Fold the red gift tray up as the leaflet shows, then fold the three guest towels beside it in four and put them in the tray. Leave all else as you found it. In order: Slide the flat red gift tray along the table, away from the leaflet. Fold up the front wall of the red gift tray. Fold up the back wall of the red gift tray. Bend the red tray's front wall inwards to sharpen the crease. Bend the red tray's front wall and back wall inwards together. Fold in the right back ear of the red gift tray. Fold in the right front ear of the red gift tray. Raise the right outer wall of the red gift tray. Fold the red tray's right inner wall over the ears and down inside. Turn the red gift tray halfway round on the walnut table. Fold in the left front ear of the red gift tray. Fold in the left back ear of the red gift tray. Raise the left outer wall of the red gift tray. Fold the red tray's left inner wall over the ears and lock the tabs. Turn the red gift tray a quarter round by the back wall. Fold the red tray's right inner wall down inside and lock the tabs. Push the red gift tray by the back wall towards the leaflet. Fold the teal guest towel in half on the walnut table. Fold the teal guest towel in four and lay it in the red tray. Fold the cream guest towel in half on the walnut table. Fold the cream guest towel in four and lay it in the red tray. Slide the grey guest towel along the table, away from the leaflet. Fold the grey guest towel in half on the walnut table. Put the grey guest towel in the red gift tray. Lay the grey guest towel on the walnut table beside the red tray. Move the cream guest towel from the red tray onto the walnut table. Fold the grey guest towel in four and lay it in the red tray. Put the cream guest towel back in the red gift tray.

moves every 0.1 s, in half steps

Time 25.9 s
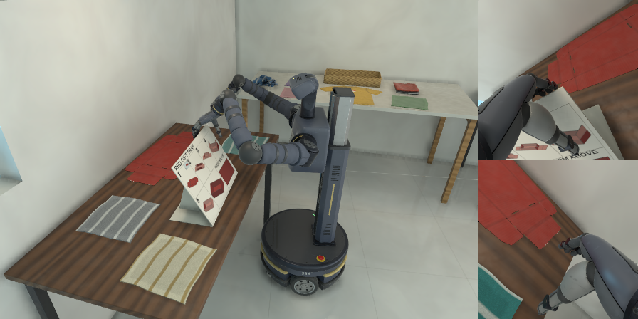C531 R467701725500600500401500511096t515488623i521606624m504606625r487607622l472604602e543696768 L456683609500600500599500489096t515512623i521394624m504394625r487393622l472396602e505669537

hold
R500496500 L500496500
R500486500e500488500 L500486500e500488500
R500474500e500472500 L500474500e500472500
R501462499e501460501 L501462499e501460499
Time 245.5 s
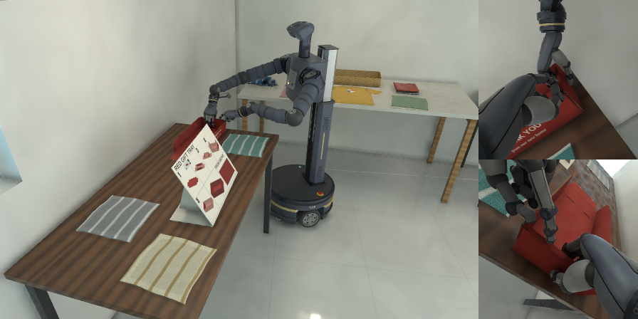C531 R451730748500600500474500404004t515542623i522561624m504560625r488560621l473559609e500681836 L475724733465592515585538464000t533422595i528390621m506460564r491462558l478462555e566683657

Rm501493497r500497499l500499500
Li501520505
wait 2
Rt501513495i499494498m500496499r500499500
Rt500501500i500501500m499500500r500501500
Rt500499500i500502500m500502500r500502500l500502500
Rt500498500i500503500m500503500r500503500l500503500
Rt500498499m501503500r500503500l500504500
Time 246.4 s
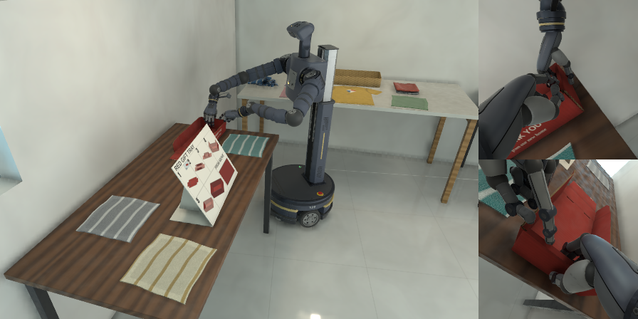C531 R451730747500600500474500404009t515538624i521563624m504562625r488561621l473560609e500681836 L475724732465592515585538465000t533422595i529390621m506460564r491462558l478462555e566683657

Ri500501500m500501500r500501500
Ri500498500
Ri500496500m500499500
hold
Rt500501500 Li499520504
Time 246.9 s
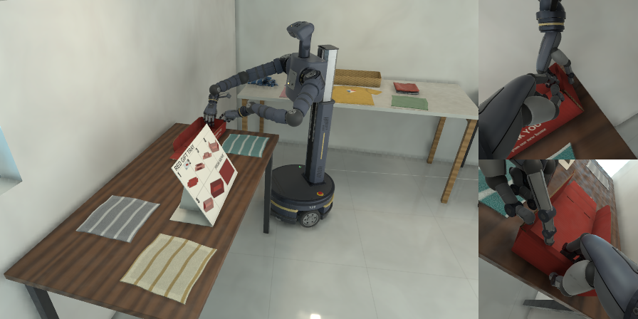C531 R451730747500600500474500404010t515537623i521561625m505563625r488562621l473563609e500681836 L475724733465592516585538465000t533422595i529390621m506460564r491462558l478462555e566683657

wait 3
Rt500502500
hold
Li499520505
hold
Rt500490500i501506500m500506500r500507500l500509500
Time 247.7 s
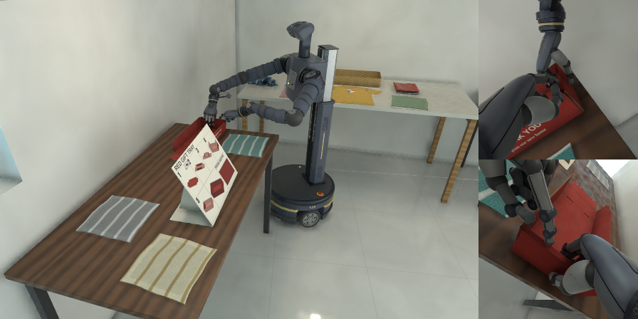C531 R451730747500600500474500404010t515537623i521561625m505563625r488562621l473563609e500681836 L475724733465592515585538465000t533422595i529390621m506460564r491462558l478462555e566683657

Rt500486500i500509500m500507500
Rt500486500r500506501l500508500
Rt500494500
Rt500498501i500501501r500501500
Rt500500501
Rm499500500
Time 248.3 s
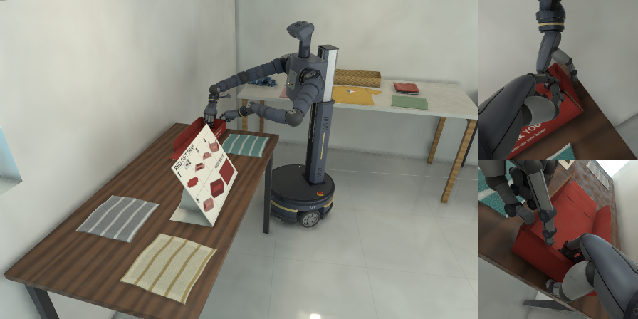C531 R451730747500600500474500404031t515523624i521570626m505570625r488570621l473573609e500681836 L475724733465592515585538464000t533422595i529390621m506460564r491462558l478462555e566683657

hold
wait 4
L503516500
L503510500i498520505
L503504500
L504500499i499518504
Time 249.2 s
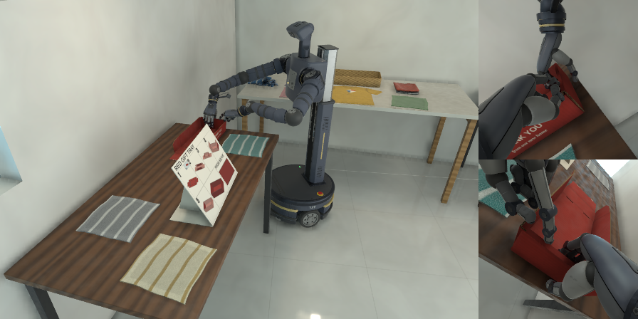C531 R451730747500600500474500404031t515523625i521570626m504570625r488570621l473573609e500681836 L474723733466593515586537464000t533422595i528394623m506460564r491462558l478462555e566682657

L504496496
L506492495i499515503
L504488493i499510502e497480494
L503482494i500496499e499478493
L502486496i501484496
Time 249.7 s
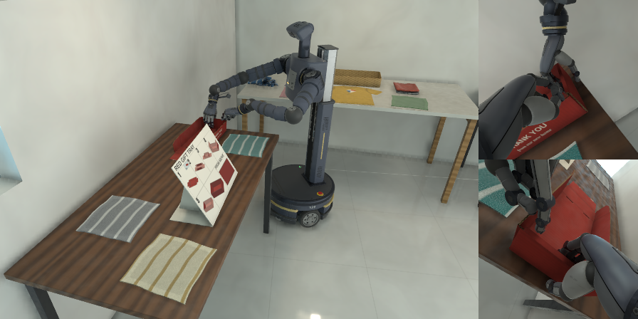C531 R451730747500600500474500404031t515523625i521570626m504570625r488570621l473573609e500681836 L475720731468594514586535464000t533422595i528407626m506460564r491462558l478462555e566678656

Li501484496
Li501489497
hold
Rt500498500i500503500m500503500r500503500l500503500 L499498496499502499500i500498499
R501490501 L495488477497510494500
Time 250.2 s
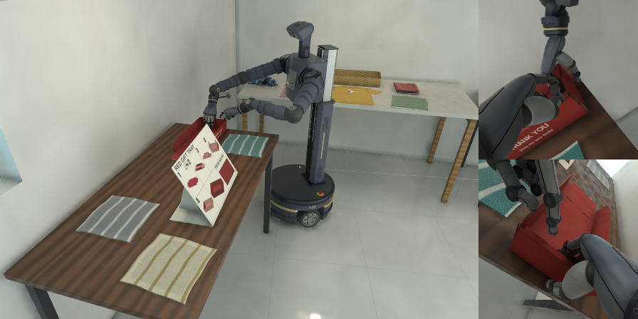C531 R451730747500600500474500404032t515523625i521570626m504570625r488571621l473573609e500681836 L476719731469594513586534463000t533422595i529391622m506460564r491462558l478462555e566677655

R501478501t500497500i500503500m500504500r500504500l500503500 L490478454493518490500
R500470500t500496500i499503500m500503500r500504500l500503500 L486472444493522487500
R500470500i499503500m500503500 L482474446492522486500
R499468501t500495500i500504500m500504500r500504500l499504500 L476476451491522487500
R499464501t500497500e493476504 L469476458492524488500
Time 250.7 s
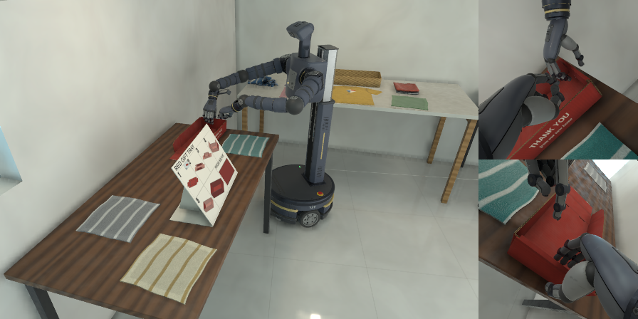C531 R451723747500600500474500404042t515518624i521576626m504576625r488576621l473578609e499677837 L472713717482598511581521445000t533422595i529390621m506460564r491462558l478462555e565663653

R500460503t500495500i500505500m500505500r500505500l500505500 L459478462492526488500
R501458501t500497500i500503500m500503500r500503500l500503500 L450478464490524490500
R503460503t501495500i500505500m500505500r500505500l500504500 L442480470489524488500
R503462506i500503500m500503500r500503500 L441484475490522490500
R501464510t500495500i500505500m500505500r500505500l500505500 L461490487495514494500
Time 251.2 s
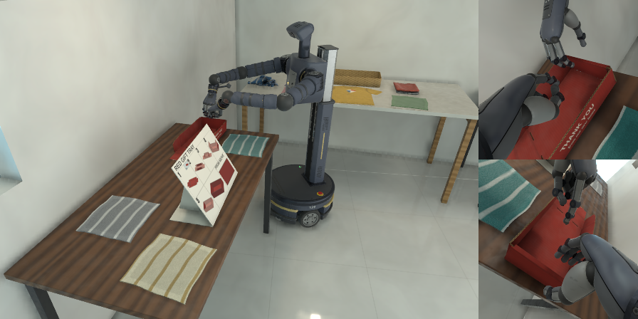C531 R451713748500600500474500404055t515512625i521582626m503582625r488583621l472584609e498672839 L459708708494600506568508428000t533422595i529390621m506460564r491462558l478462555e551662662

R502464514r500503500l500503500 L486496494
R509466519t500495500i500505500m501505500r500505500l500505500
R513468526
R510470532t500494500i500505500m500505500r500505500l500504499 L500500500500500500500
R509472533t500496500
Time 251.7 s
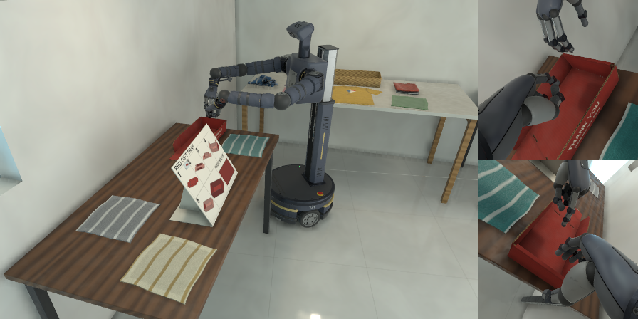C531 R453704754500600500474500404067t515506625i521588626m504588625r488589621l472591609e498669845 L457708707495600505567507426000t533422595i529390621m506460564r491462558l478462555e549662664

R506484521
R504494507m500501500
hold
hold
hold
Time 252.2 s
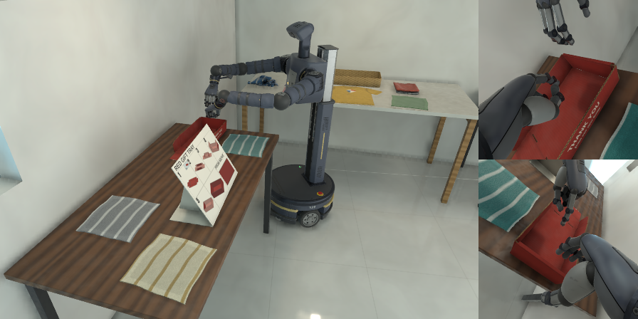C531 R454702757500600500474500404072t515503625i521590626m504591625r488591621l472592608e498668848 L457708707495600505567507426000t533422595i529390621m506460564r491462558l478462555e549662664

hold
hold
R503500500
hold
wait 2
L501500499
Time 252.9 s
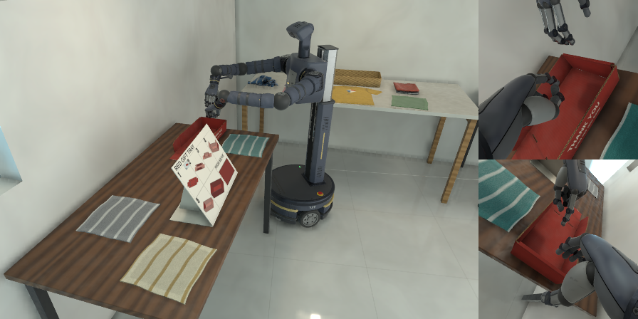C531 R454702757500600500474500404072t515503625i521590626m504591625r488591621l472592608e498668848 L457708707495600505567507426000t533422595i529390621m506460564r491462558l478462555e549662664

R500498503 L504500496 B500500497
R498498507 L504500493 B500500494
R498500513500502500500 L504500493500498500500 B500500491
R498500515500504500500 L505500490e507492493 B500500488
R498500515 L508500485500496500500 B500500485
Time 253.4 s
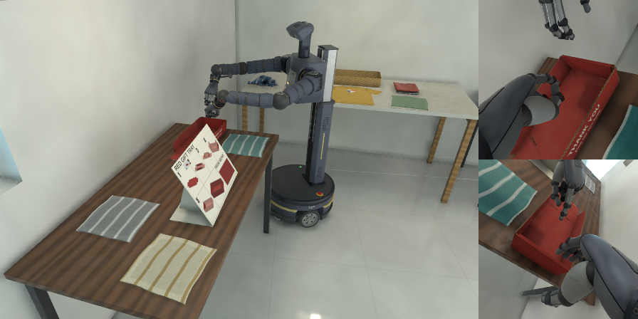C531 R453701764500600500469500405072t515503625i521590626m504591625r488591621l472592608e500668852 L456708709496600505566507425000t533422595i529390621m506460564r491462558l478462555e548661664

R499500514500502500500 L511498479500496500500 B500500483
R500500511500502500500 L515500472500494500500 B500500481
R498498510500502500500 L518500467500494500500 B500500480
R498500510500502500500 L520500463500494500500 B500500479
R500500508 L520500460500492500500 B500500478
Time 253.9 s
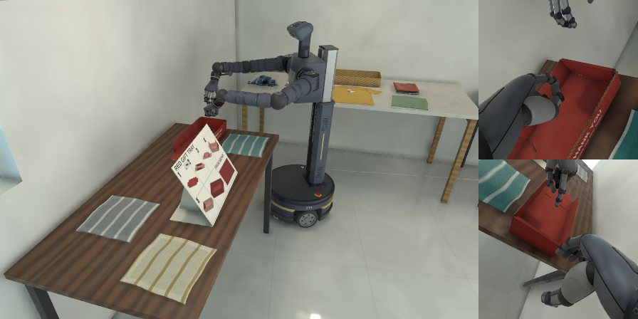C531 R452702778500600500461500408072t515503625i521590626m504591625r488591621l472592608e506668862 L455708712495600506564507424000t533422595i529390621m506460564r491462558l478462555e545661663

R501500507500502500500 L521498458500492500500 B500500477
L521498456500492500500 B500500476
R500500503 L523500454500492500500 B500500477
L522500453500490500500 B500500478
R500498497 L523500451499490499500e533490474 B500500479
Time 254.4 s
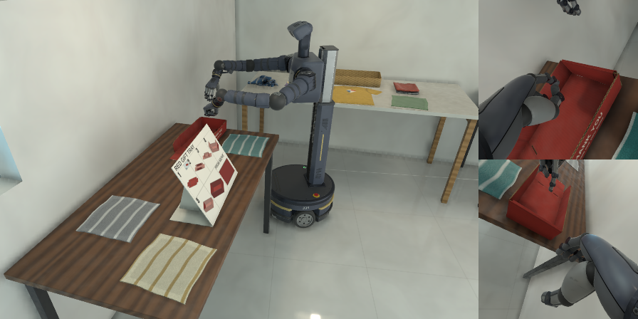C531 R452702793500600500453500412072t515503625i521590626m504591625r488591621l472592608e513668872 L454708713495600505564507424000t533422595i529390621m506460564r491462558l478462555e544661661

R500498494 L523500454499492499500 B500500480
R500500494500498500500 L521500458500492500500 B500500482
R500500492 L520500460500492500500 B500500484
R500500489500498500500 L518500461500494500500 B500500487
R499500487e495494491 L517500465500494500500 B500500490
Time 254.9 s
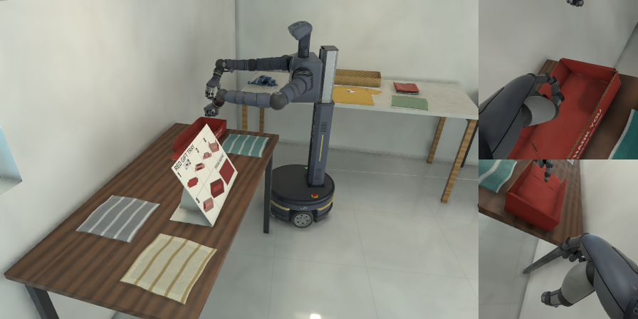C531 R453702800500600500449500414072t515503625i521590626m504591625r488591621l472592608e518668876 L455708711495600505565507424000t533422595i529390621m506460564r491462558l478462555e544660659

R499500487500498500500e495494491 L514500471500494500500 B500500493
R499498487e495494491 L512500478 B500500495
R499500487500498500500 L509500483500498500500
R499500487500496500500 L506500486
R499500490 L505500490500498500500
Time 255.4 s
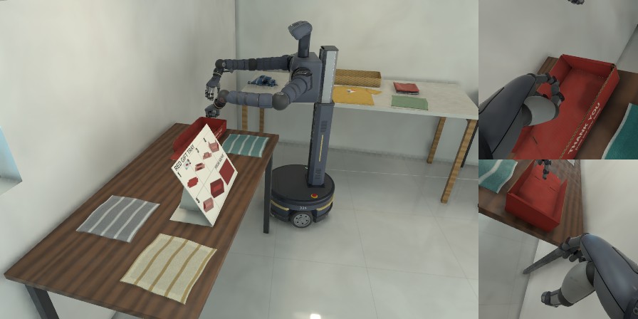C531 R452702798500600500450500414072t515503625i521590626m504591625r488591621l472592608e518667875 L457708707495600505566507425000t533422595i529390621m506460564r491462558l478462555e547660657

R499500493 L504500493
L501498499500498500500
L500498500
hold
L500500500
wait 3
Lt500508509i499500501m500501506r500501502
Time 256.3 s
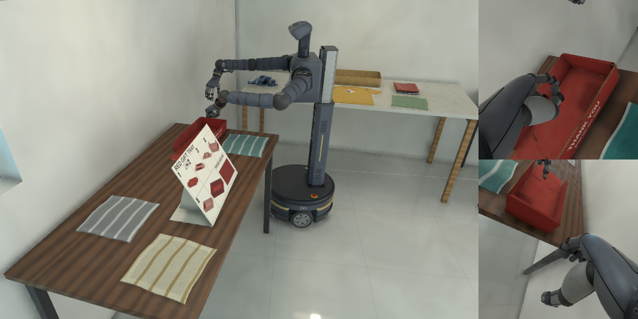C531 R452702797500600500450500414072t515503625i521590626m504591625r488591621l472592608e518667874 L457708707495600505567507426000t533422595i529390621m506460564r491462558l478462555e548660657

Lt496533527i496502502m500499526r500504514l501503505
Lt490562531i494503503m499470554r498488548l501502529
Lt487575519i494504502m499446553r497449561l497477551
Lt486560503m499438532r497433546l491439543
Lm499459508r499447516l493436519
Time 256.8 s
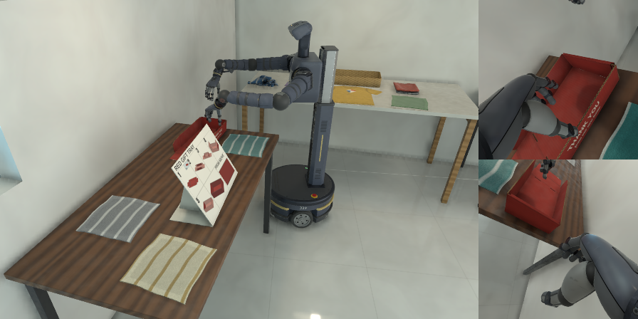C531 R452702797500600500450500414072t515503625i521590626m504591625r488591621l472592608e518667874 L457708707495600505567507426080t520499627i522394624m504413625r488422623l475441607e548660657

Lm500480500r500477499l497456496
Lr500488497l501485495
Ll501495498
Lt499498501i500503501m500502500r500498499
L498496513499510499500t500496501i500505502m500502500
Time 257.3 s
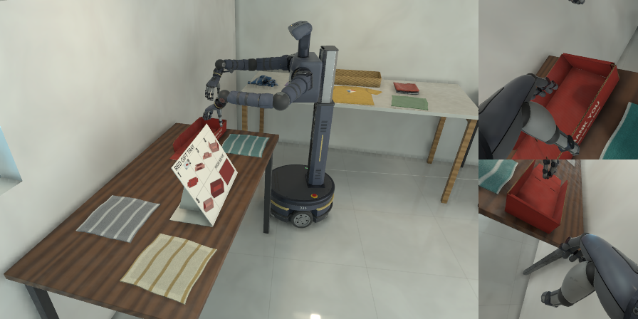C531 R452702797500600500450500414072t515503625i521590626m504591625r488591621l472592608e518667874 L457708707495600505567507426096t515511623i521395624m504394625r487394621l472398603e548660657

L495494527496522498500t500499500r500503500l500501501
L492494535494530497500t500495501i500505501m500501500r500503500
L493496537494530497500t500487503i499508501m500504500r500505500l500503502
L494496535494528497500t500495501i500502500m500505500l500502501
L496498534494528497500i500502499m500505500r500505500l500503501
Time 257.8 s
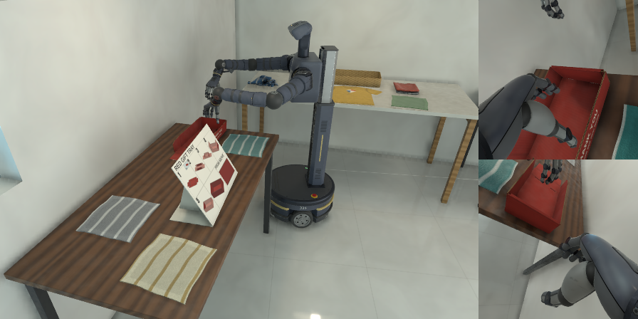C531 R452702798500600500450500414072t515503625i521590626m504591625r488591621l472592608e518667874 L456706715498600501547502412085t515501626i521404626m504399625r488401621l472401605e539660663

L493498534494530497500m500505500l500502501
L493498537494530497500i500502499m500505500r500505500l500503501
L493498537494528497500i500503500m500505500
L496500537493528498500t499497499i500505500m500505500r500505500l500503501
L496500537494528500500t499497499m500505500l500502501
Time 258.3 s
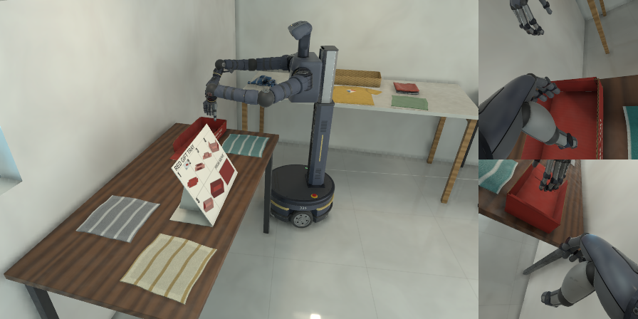C531 R452702797500600500450500414072t515503625i521590626m504591625r488591621l472592608e518667874 L454706724501600496522496402081t515503625i521408625m504407625r488407621l473406607e528660672

L496500537496528498500t500494500i500505500m500505500r500505500l500504502e469494537
L496502539496526498500t500496500m500505500e466492540
L494506541494526500500t500495500i500505500m500505500r500506500l500505501
L496508542494528500500i500504500m500504500
L497508541496528501500t500494500i500505500m500505500r500505500l500504500
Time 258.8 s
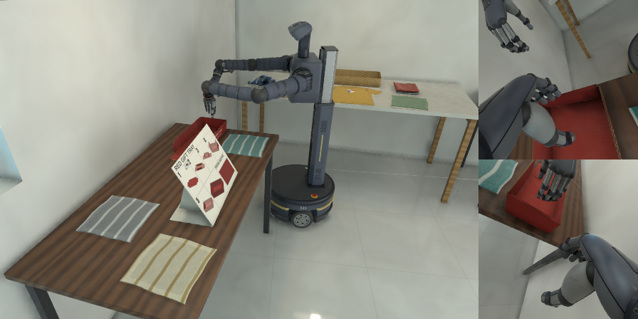C531 R452702797500600500450500414072t515503625i521590626m504591625r488591621l472592608e518667874 L453707735500600491496491400066t515495625i521415625m504414625r488415621l473413609e520660683

L497512538496526501500t500496500i500504500l500503500
L497514535496526501500t500496500i500505500m500505500r500505500l500505500
L499516531496524501500t500496500i500504500m499504500
L500520527497518500500t500496500i500505500m499505500r500505500l500504500
L502528523497514500500t500496500m500504500l500503500
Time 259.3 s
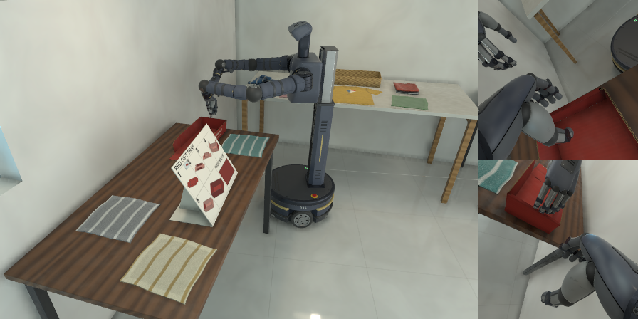C531 R452702798500600500450500414072t515503625i521590626m504591625r488591621l472592608e518667874 L452711744497599488474488404053t515489625i521421625m504421625r488421621l473419609e514661693

L502534520497512500500t500496500i500505500m500505500r500505500l500505500
L502536514499508501500t500495500i500504500m500504500
L501536507499504501500t500493500i500505500m500505500r500505500l500505500e497508508
L501536501t500495500i500504500m500504500r500504500l500504500
L500534500t500495500i500505500m500505500r500504500l500505500
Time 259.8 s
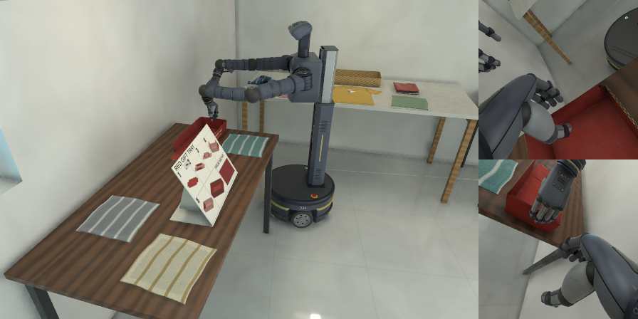C531 R452701797500600500450500414072t515503625i521590626m504591625r488591621l472592608e518667874 L452721747496599487468486406038t515481625i521428625m504428625r488428621l473426609e513664697

L500536500t500495500i500504500m500504500r500504500l500504500
L500532500t500495500
L500522500t500498500
L500506500t501491498i500505499m500503499
Lt500498500i501500500m500501500
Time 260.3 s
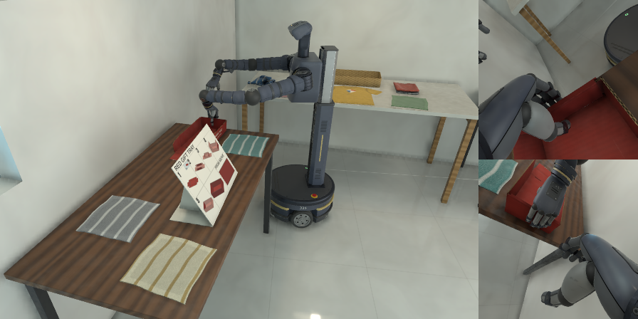C531 R452702797500600500450500414072t515503625i521590626m504591625r488591621l472592608e518667874 L452728747496599487468486406027t515475624i521433625m504433625r488431621l472430609e513668698

Lt500497500i500503500m500503500r500503500l500503500
Lt499498501i500503501m500504501r500504500l500505500
Lt500496500i500504500m500505500r500504500l500505500
Lt500495500i500505500m500505500r500504500l500505500
Lt500495500i500506500m500506500r500504500l500505500
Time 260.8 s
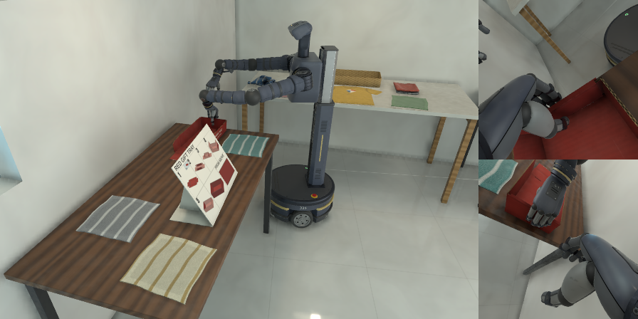C531 R452702797500600500450500414072t515503625i521590626m504591625r488591621l472592608e518667874 L452727747496599487468486406016t515469624i521438625m504438625r488436621l472435609e513668698

Lt500496500i500505500m500505500r500504500l500505500
Lt500496500i500506500m500506500r500504500l500505500
Lt500495500i500506500m500506500r500504500l500505500
Lt500499499i500502499m500501499r500506500l500507500
Lt501487495i499506497m500503497r500508500
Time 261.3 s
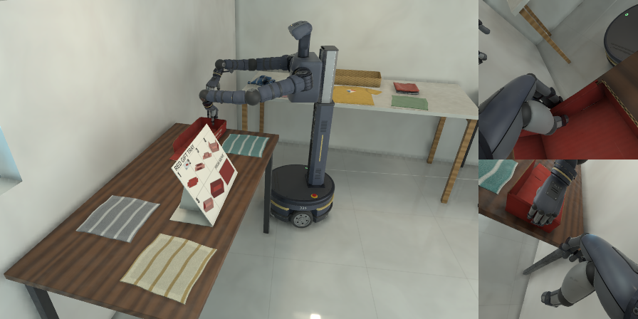C531 R452702798500600500450500414072t515503625i521590626m504591625r488591621l472592608e518667874 L452727747496599487468486406007t515467625i521445626m504444626r488443621l472444609e513668698

Lt503475489i499511494m501506496
Lt504466484i499516492m501509495r500504498
Lt504468485i499516493m501508496r501506497
Li498517492
Li498518492r501503499
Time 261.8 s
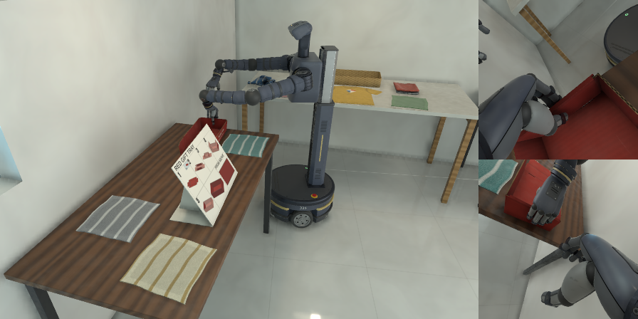C531 R452702797500600500450500414072t515503625i521590626m504591625r488591621l472592608e518667874 L452727747496599487468486406004t516463624i520444625m505445625r488447621l472447609e513668698

Lt502470486
Li501519492r500502499
hold
hold
L500492500
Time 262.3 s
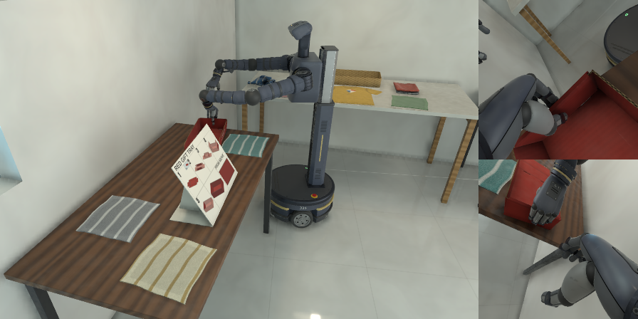C531 R452702797500600500450500414072t515503625i521590626m504591625r488591621l472592608e518667874 L452727747496599487468486406003t516462623i516443625m504445625r488448621l472447609e513668698

L500484500t502471486i504520491
L500468503500496500500
L503456506500490500500
L504454513500482500500
L504462516500478500500
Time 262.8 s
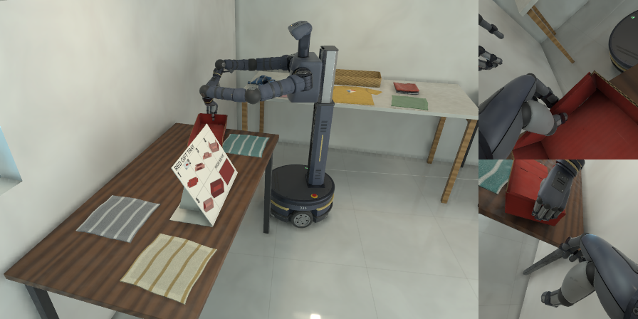C531 R452702797500600500450500414072t515503625i521590626m504591625r488591621l472592608e518667874 L453719748497599487475487404004t516463624i516444625m504445624r488449620l472447609e514665695

L502478511500484500500
hold
L500500500
Lt501471486i503521491m500507498
hold
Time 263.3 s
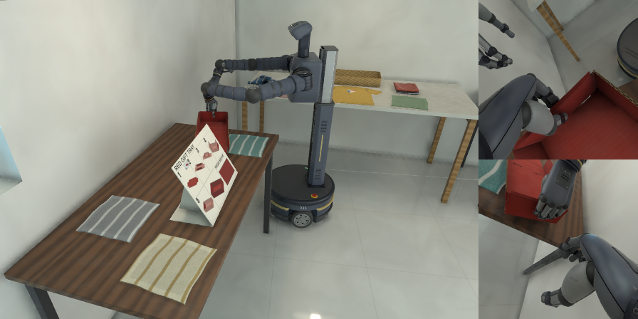C531 R452702797500600500450500414072t515503625i521590626m504591625r488591621l472592608e518667874 L453716749498599487482487403004t516463624i518443625m504445624r488449620l472447609e514663694

hold
Lt499470485i498517492
L500500500497500500500t500469485i497513494
L500498503497496500500
L498490510496486501500e500486497
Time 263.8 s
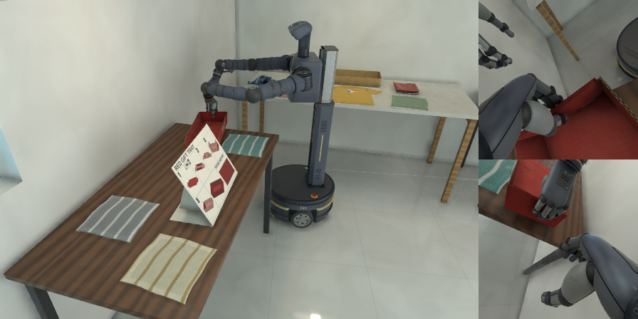C531 R452702797500600500450500414072t515503625i521590626m504591625r488591621l472592608e518667874 L453716750498599486483486402004t516464624i522445625m504445625r488447621l472447609e514663694

L498486515494476500500i498516493e502484496
L497486517494472500500e500482497
L497488514493470501500
L497488511493470501500
L497490508494472500500
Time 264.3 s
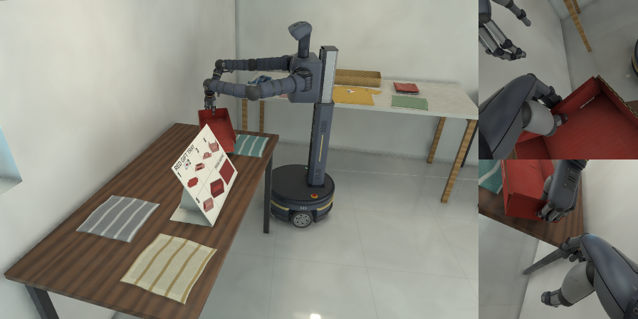C531 R452702798500600500450500414072t515503625i521590626m504591625r488591621l472592608e518667874 L452713753502598481508481402004t516464624i521444625m504445625r488447621l472447609e514659693

L497496506497472500500
L496498501497472500500
L497498497497472500500
L497498494499472501500
L496498493500472500500
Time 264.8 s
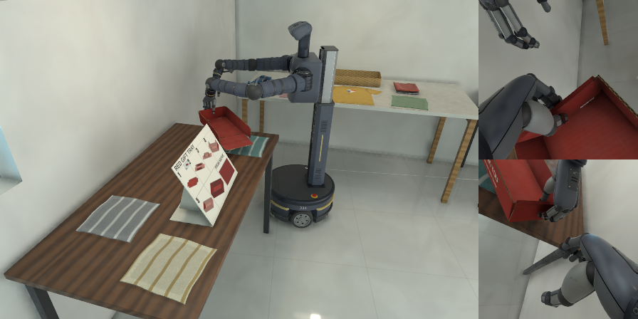C531 R452702797500600500450500414072t515503625i521590626m504591625r488591621l472592608e518667874 L451713753507598480533479408004t516464624i521444625m504445625r488447621l472447609e515657691

L496500490500472500500
L496500487499472499500
L498498486499472499500e506486486
L495498486500472500500
L496498484499470501500
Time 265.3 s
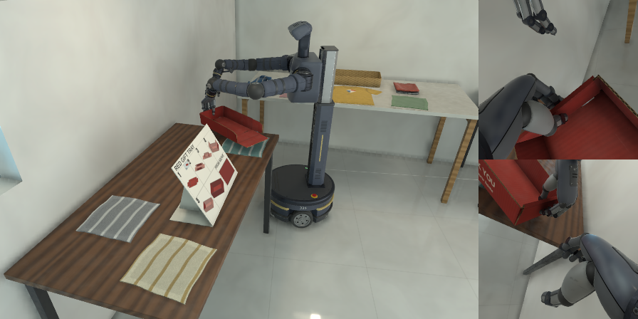C531 R452702797500600500450500414072t515503625i521590626m504591625r488591621l472592608e518667874 L450712750512598483556479420004t516464624i521444625m504445625r488447621l472447609e517655687

L495500483499470501500
L495500483499472499500
L495500483499472499500
L495498483500472500500
L495498480500472500500
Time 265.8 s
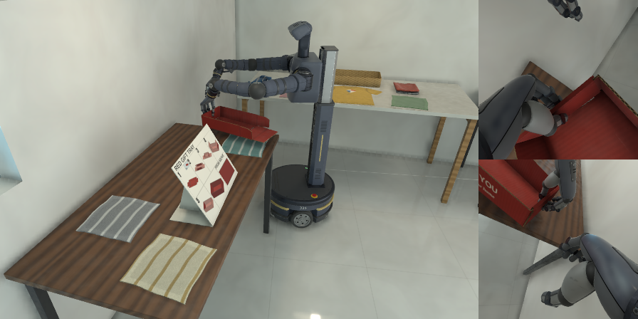C531 R452702797500600500450500414072t515503625i521590626m504591625r488591621l472592608e518667874 L449713745516598487575479438004t516464624i521444625m504445625r488447621l472447609e519654684

L495498477499472499500
L494500476499472499500
L492500474500472500500e507486490
L491500473500470500500
L493498471499470499500t499470485m500507496
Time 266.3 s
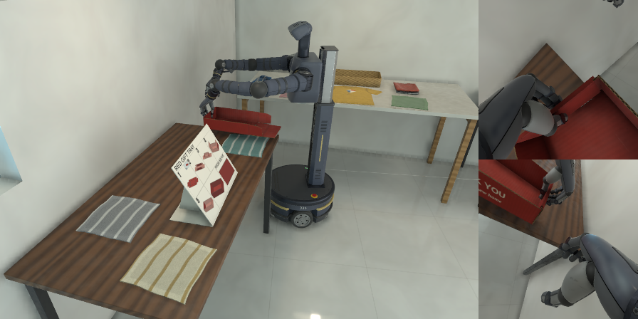C531 R452702797500600500450500414072t515503625i521590626m504591625r488591621l472592608e518667874 L447713739519598492589480460004t516464624i521444625m504445625r488447621l472447609e521652682

L491500470499472499500
L491500470499472499500
L491500467500472500500
L491498467500472500500
L493498469499472499500
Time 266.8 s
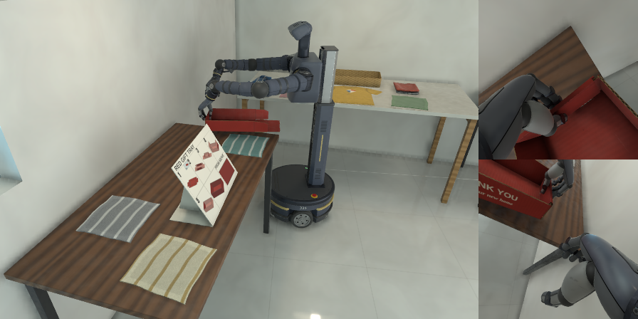C531 R452702797500600500450500414072t515503625i521590626m504591625r488591621l472592608e518667874 L445713731520598497597479485004t515464624i521444625m503445625r488447621l472447609e522651680

L493498469499472499500
L491500467500472500500
L491500467500470500500
L491500467499470499500
L493498469499472499500
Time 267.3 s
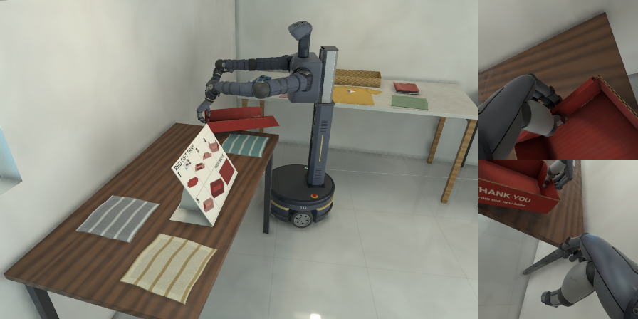C531 R452702797500600500450500414072t515503625i521590626m504591625r488591621l472592608e518667874 L442713722521598502597479512004t515464624i521444625m503445625r488447621l472447609e523651679

L493500469500472500500e501492499
L493500466500472500500
L491500464500472500500
L491502464500472500500
L491502464499470499500
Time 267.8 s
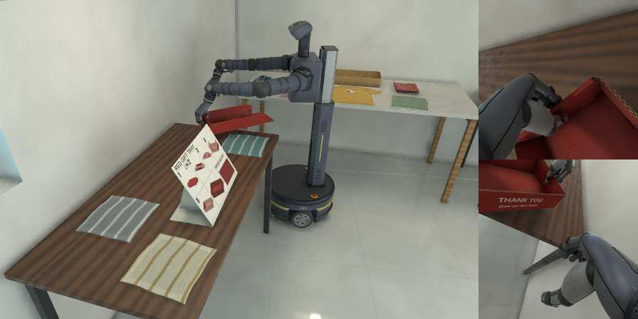C531 R452702797500600500450500414072t515503625i521590626m504591625r488591621l472592608e518667874 L440713713519598508591480536004t515464624i521444625m503445625r488447621l472447609e523650678

L491500464500470497500
L493500463501472499500
L493502463500472500500
L493502460500472500500
L490502460500472500500
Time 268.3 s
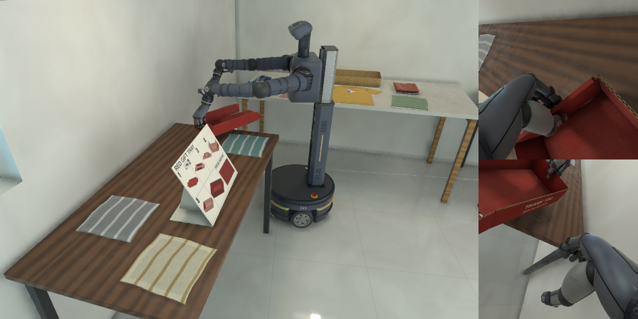C531 R452702797500600500450500414072t515503625i521590626m504591625r488591621l472592608e518667874 L438714703517598513578479559004t515464624i520444625m503445625r488447621l472447609e523651679

L489502456500472500500t499470486m501506497r501504498
L489504456500472500500e493496510
L489506453500472500500
L489506453500470500500
L489510456500470500500
